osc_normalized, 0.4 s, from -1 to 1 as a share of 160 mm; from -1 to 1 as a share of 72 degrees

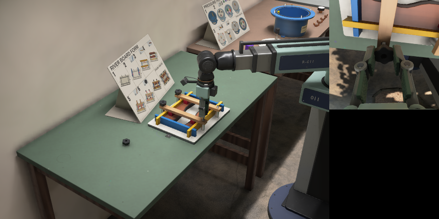R 406 -430 106, 0 -1 -100, -98 -18 0, 28. Base. Camera 1603 273 994, -67 -51 -54, -60 80 -1

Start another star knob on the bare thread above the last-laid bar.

[0.000, 0.000, -0.081, 0.000, 0.000, 0.000, 0.63, 0.000, 0.000, 0.000]
